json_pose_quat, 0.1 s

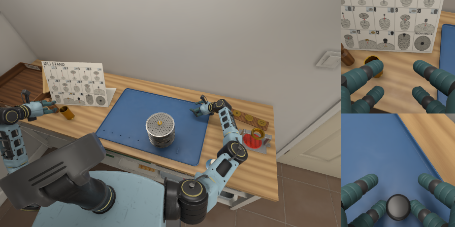R 660 -294 47, 45 60 -66, 80 -60 0, 46, tips 19 -31 131, 19 31 131, -19 20 130, -19 -20 130. L 481 469 272, 76 0 -64, 0 -100 0, 34, tips 19 25 131, 19 -25 131, -19 -26 131, -19 26 131. Base. Camera -13 -201 892, 60 6 -80, 6 -100 -4
{"right": {"position": [0.660, -0.294, 0.047], "rotation": [0.187, -0.814, -0.408, -0.369], "gripper": 0.046, "thumb": [0.019, -0.031, 0.131], "index": [0.019, 0.031, 0.131], "middle": [-0.019, 0.020, 0.130], "ring": [-0.019, -0.020, 0.130]}, "left": {"position": [0.481, 0.469, 0.272], "rotation": [0.002, -0.907, 0.002, -0.422], "gripper": 0.034, "thumb": [0.019, 0.025, 0.131], "index": [0.019, -0.025, 0.131], "middle": [-0.019, -0.026, 0.131], "ring": [-0.019, 0.026, 0.131]}, "base": [0.000, 0.000, 0.000]}

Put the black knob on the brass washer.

{"right": {"position": [0.659, -0.294, 0.061], "middle": [-0.019, 0.004, 0.124], "ring": [-0.019, -0.004, 0.124]}}
